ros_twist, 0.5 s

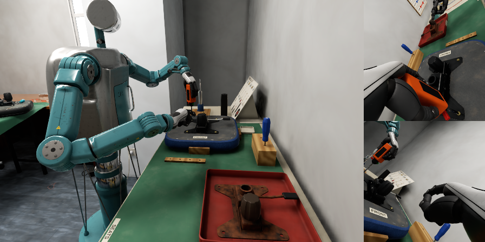R 457 -174 187, 45 49 -74, 50 55 67, 0, tips 33 78 94, 29 110 121, 5 40 64. L 461 255 234, 4 0 -100, -55 83 -2, 36, tips 16 -22 124, 21 -73 126, 4 -73 125. Base. Camera 478 -994 492, -6 95 -32, 100 5 -5

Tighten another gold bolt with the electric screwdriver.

right_twist: {linear: {x: 0.000, y: 0.000, z: 0.000}, angular: {x: 0.00, y: 0.00, z: 0.00}}
right_gripper: {position: 0.000}
right_thumb: {thumb_x: 0.000, thumb_y: 0.000, thumb_z: 0.000}
right_index: {index_x: 0.000, index_y: 0.000, index_z: 0.000}
right_middle: {middle_x: 0.000, middle_y: 0.000, middle_z: 0.000}
left_twist: {linear: {x: 0.001, y: 0.000, z: -0.010}, angular: {x: 0.00, y: 0.00, z: 0.00}}
left_gripper: {position: 0.021}
left_thumb: {thumb_x: 0.000, thumb_y: 0.000, thumb_z: 0.000}
left_index: {index_x: 0.000, index_y: 0.000, index_z: 0.000}
left_middle: {middle_x: 0.000, middle_y: 0.000, middle_z: 0.000}
cmd_vel: {linear: {x: 0.000, y: 0.000}, angular: {z: 0.000}}
